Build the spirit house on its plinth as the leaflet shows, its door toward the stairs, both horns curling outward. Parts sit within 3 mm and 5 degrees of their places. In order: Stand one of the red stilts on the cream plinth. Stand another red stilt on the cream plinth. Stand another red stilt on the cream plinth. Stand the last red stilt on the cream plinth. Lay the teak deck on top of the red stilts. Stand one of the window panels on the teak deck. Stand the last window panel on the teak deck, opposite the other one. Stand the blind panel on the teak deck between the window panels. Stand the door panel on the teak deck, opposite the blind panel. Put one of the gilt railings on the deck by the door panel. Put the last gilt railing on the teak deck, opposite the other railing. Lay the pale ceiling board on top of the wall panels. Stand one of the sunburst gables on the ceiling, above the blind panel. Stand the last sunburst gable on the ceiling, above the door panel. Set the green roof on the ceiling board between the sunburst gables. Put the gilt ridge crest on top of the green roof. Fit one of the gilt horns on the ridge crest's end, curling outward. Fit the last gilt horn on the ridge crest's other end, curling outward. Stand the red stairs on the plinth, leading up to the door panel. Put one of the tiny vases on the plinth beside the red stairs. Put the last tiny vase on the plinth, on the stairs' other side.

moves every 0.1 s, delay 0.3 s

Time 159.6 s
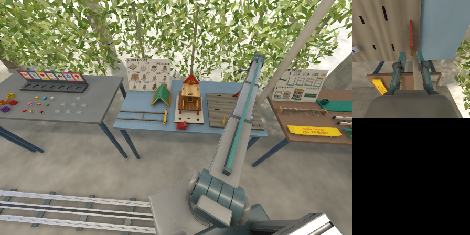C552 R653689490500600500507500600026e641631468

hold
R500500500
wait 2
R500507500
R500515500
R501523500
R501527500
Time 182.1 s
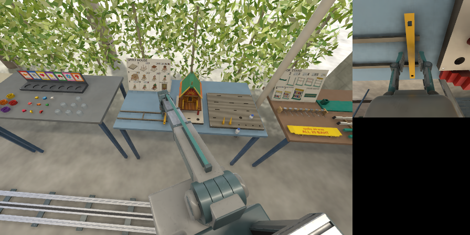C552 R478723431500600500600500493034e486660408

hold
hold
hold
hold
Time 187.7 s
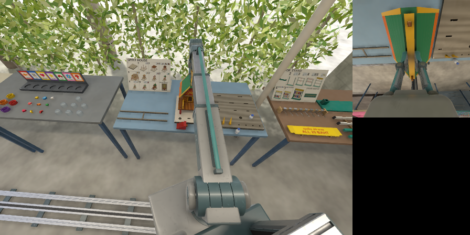C552 R531652465500600500600500492015e531599440

hold
hold
R500500500500500500515
hold
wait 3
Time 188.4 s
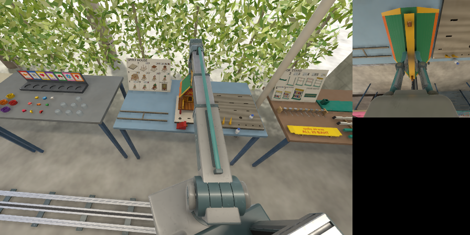C552 R531652465500600500600500492016e531599440

R500494500
R500486500499500500503
R505481496
R511483490
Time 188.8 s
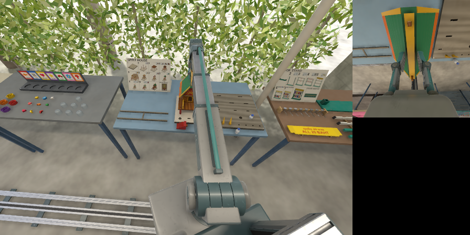C552 R531652465500600500600500492030e531599440

R525492478
R539502467
R551509457
R559512452
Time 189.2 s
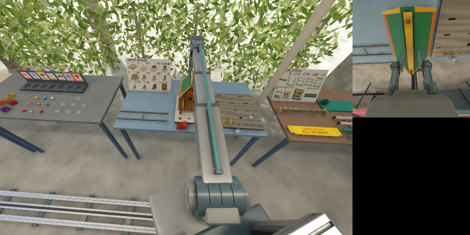C552 R532648464500600499600500492033e532594439

R562514449500499500500
R562514448
R562514448
R562514448
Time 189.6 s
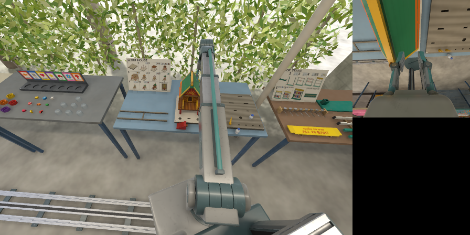C552 R547649451500600499600500492033e545596427

R563515448
R562516449
R559525452
R553536456
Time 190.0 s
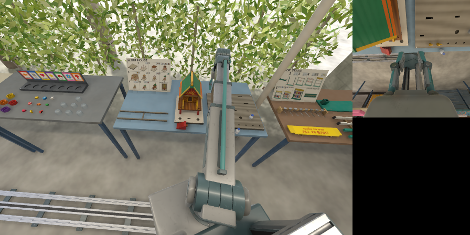C552 R568654434499600500600501493033e563600410

R542553465
R529566476
R515575487
R506578494
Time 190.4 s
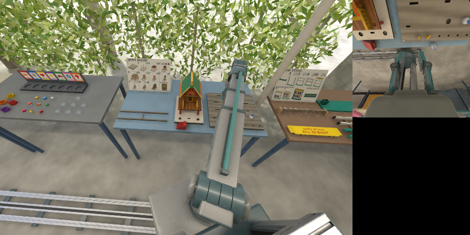C552 R588662417499600500600501493033e580607394

R501572498
R500561500
R500545500
R500529500
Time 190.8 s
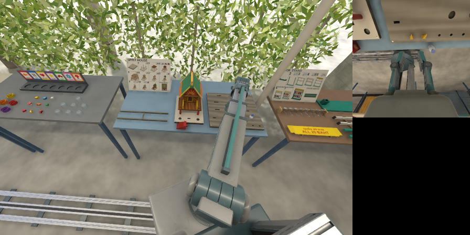C552 R596685411500600499600500493033e586627388

R500516500
R500507500
hold
hold
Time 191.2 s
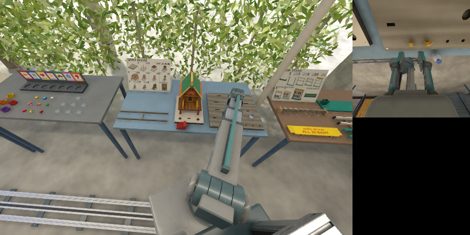C552 R596703410500600499600500493033e586642388

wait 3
R500509500
R500518500
R500526500
R500528500501500500500
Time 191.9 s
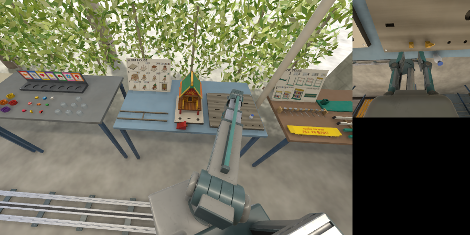C552 R596705410500600499600500493033e586644388

R500529500
R500528500
R500525500
R500519500
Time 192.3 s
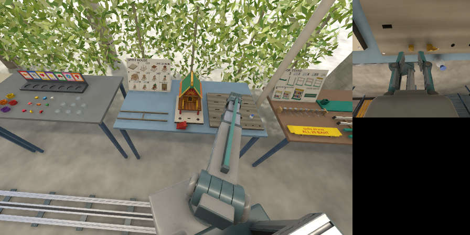C552 R596712410500600500600500493033e586650388

R500512500
R500506500500500500467
hold
hold
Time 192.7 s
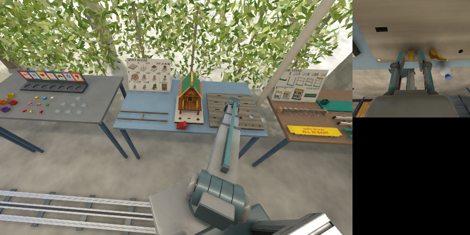C552 R596720410500600500600500493033e586657388

hold
hold
hold
hold
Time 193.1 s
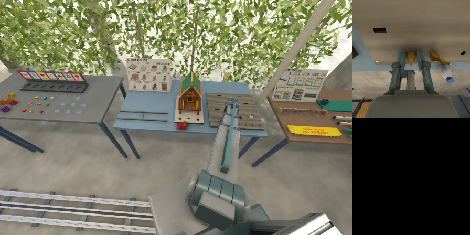C552 R596722410500600500600500493024e586659388

hold
R500499500
R500495500
R500490500
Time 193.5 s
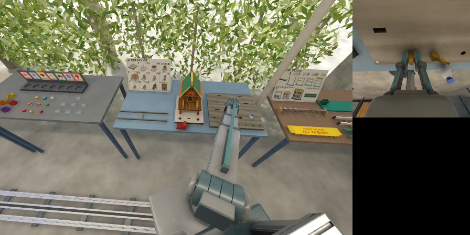C552 R596722410500600500600500493014e586659388

R500483500
R499478501
R493470507
R486463516
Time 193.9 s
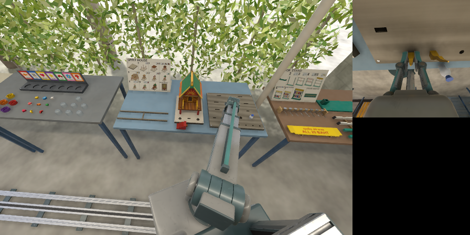C552 R596720411500600500600500493014e586657388

R475456528
R466453538
R460452544
R458452547
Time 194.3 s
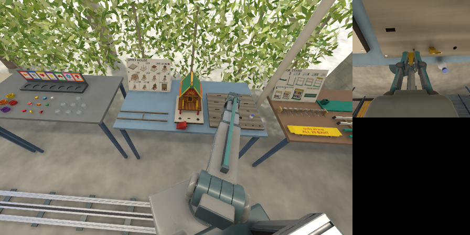C552 R593710414500600500600500493014e585649390

R458451547
R458451547
R458450547
R458451547
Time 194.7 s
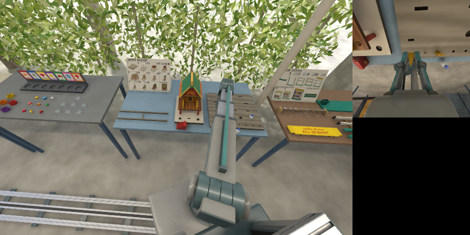C552 R580693428500600500600500493014e575636402

R458451547
R458451547
R457450547
R457450547
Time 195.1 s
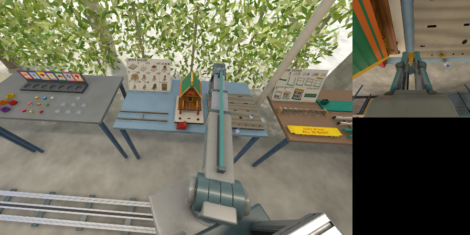C552 R566676444500600500600500493014e563622417

R458451547
R458451547
R459452547
R460454545
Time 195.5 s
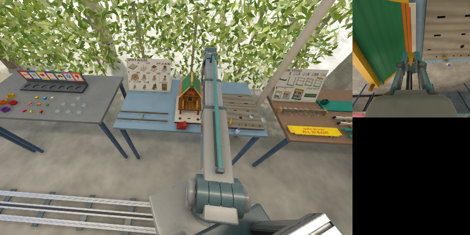C552 R552659460500600500600500493014e551607433

R466460538
R473471530
R483489519
R491506510
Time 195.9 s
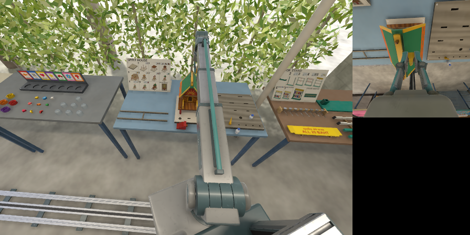C552 R538643476500600500600500493014e539592449

R496516504
R498516501
R499511500
hold
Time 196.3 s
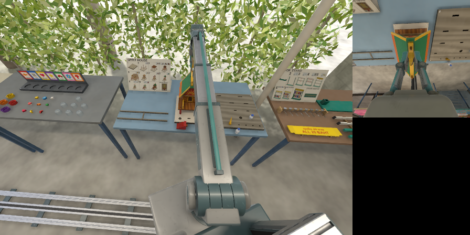C552 R532640482500600500600500493014e533587457

hold
hold
hold
hold
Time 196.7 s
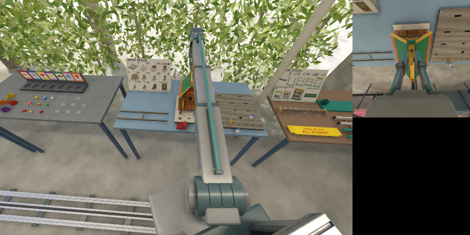C552 R532643482500600500600500493014e532591457

hold
R500501501
R501503501
R501505501
R501506500
R500506500500501500500
R500506500
R500506500
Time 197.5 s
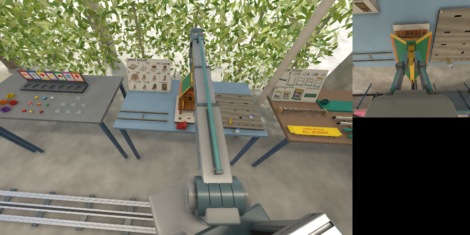C552 R532644482500600500600500493014e532591458

R500506500
R500506500
R500506500
R500506500
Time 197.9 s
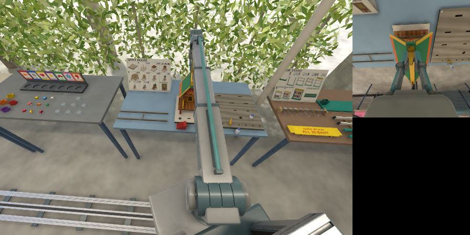C552 R532646482500600500600500492014e532593458

R500506500
R500505500
hold
hold
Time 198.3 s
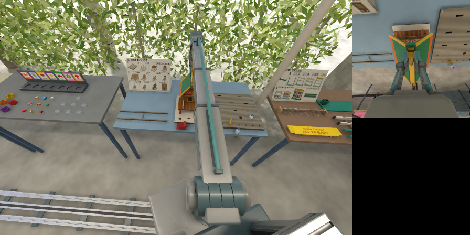C552 R532649482500600500600500492014e532595458

R500502500499500500515
hold
hold
hold
hold
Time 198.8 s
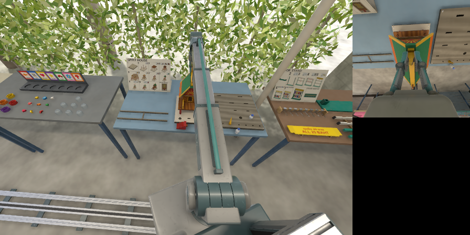C552 R532649482500600500600500492014e532596458

hold
R500496500
R500488500
R500474500
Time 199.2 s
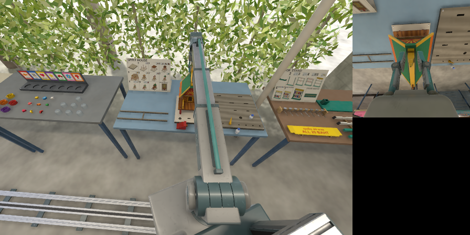C552 R532650482500600499600500492029e532596458

R500460500
R502456499500502500504
R505462496500505500500
R511478489500513500500
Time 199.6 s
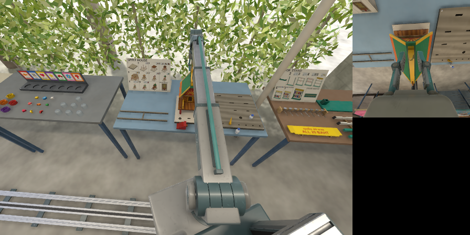C552 R532645482500600499600500492029e532593458

R519498481500522500500
R527515474500532500500
R534526469500538500500
R537530467500542500500
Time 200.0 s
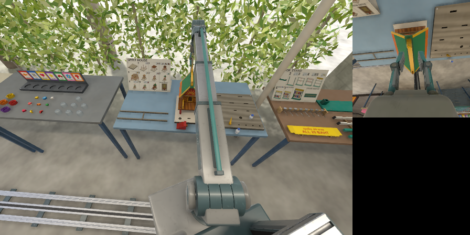C552 R534633480500600500599500484033e534582457

R537530465500543500500
R537530465500544500500
R537530465500544500500
R538530465500544499500
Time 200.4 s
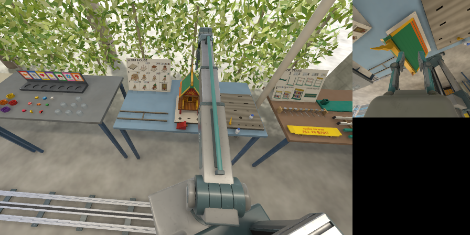C552 R544640472500600500586500449033e543588447

R538531465500543499500
R538531465500543499500
R537530465500543500500
R537530465500544500500
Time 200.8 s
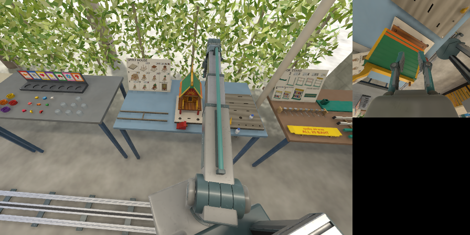C552 R558651458500600500544500410033e554597435

R537530464500544500500
R537530465500544500500
R537531465500543500500
R538530465500543500500
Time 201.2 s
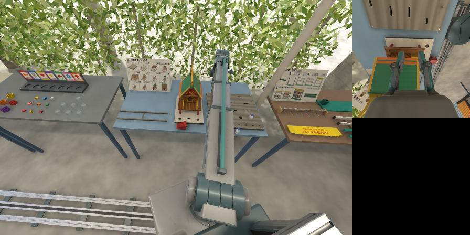C552 R571662446500600500494500400033e564606423

R538530465500543500500
R538530465500544499500
R537530465499544499500
R537530465499544500500
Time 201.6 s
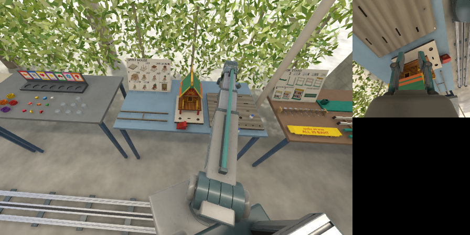C552 R583672434499600500446500416033e575615412

R537530465500543500500
R537531465500542500500
R536533467500541499500
R530537472500535499500
